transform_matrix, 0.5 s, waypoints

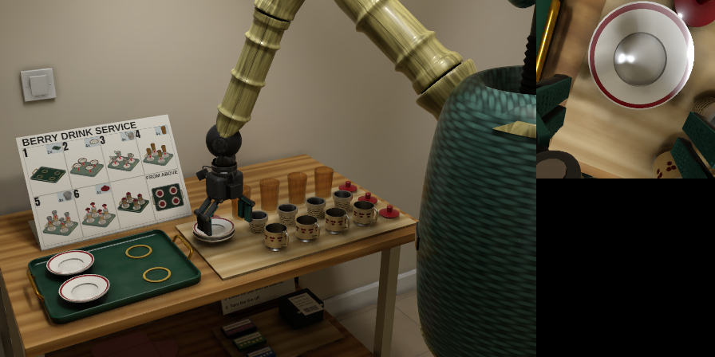R 653 -376 70, 1 0 -100, -65 -76 -1, 112. Base. Camera 269 997 809, 18 -90 -39, -98 -19 0
matrix: 0.762 -0.648 0.010 0.653 -0.648 -0.762 0.002 -0.376 0.006 -0.008 -1.000 0.070; gripper: 0.112
base: 0.000 0.000 0.000

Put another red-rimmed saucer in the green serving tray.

matrix: 0.761 -0.649 0.005 0.660 -0.649 -0.761 -0.002 -0.384 0.005 -0.002 -1.000 0.050
